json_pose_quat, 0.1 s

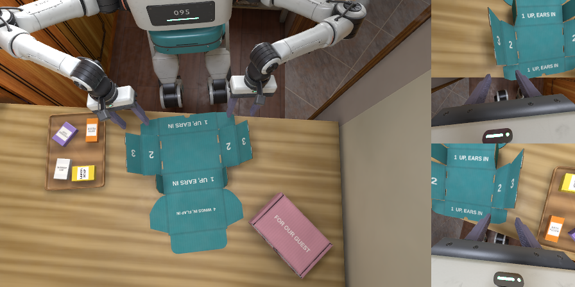R 442 -190 85, 20 18 -96, 2 -98 -18, 70. L 437 163 85, 21 -17 -96, 2 -98 18, 70. Base. Camera 736 45 983, -22 3 -98, 9 100 1
{"right": {"position": [0.442, -0.190, 0.085], "rotation": [0.089, -0.991, 0.000, -0.101], "gripper": 0.070}, "left": {"position": [0.437, 0.163, 0.085], "rotation": [0.088, 0.991, 0.021, 0.103], "gripper": 0.070}, "base": [0.000, 0.000, 0.000]}

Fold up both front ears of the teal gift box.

{"right": {"position": [0.435, -0.172, 0.051], "rotation": [0.060, -0.994, -0.002, -0.089]}, "left": {"position": [0.429, 0.156, 0.050], "rotation": [0.056, 0.994, 0.014, 0.088]}}
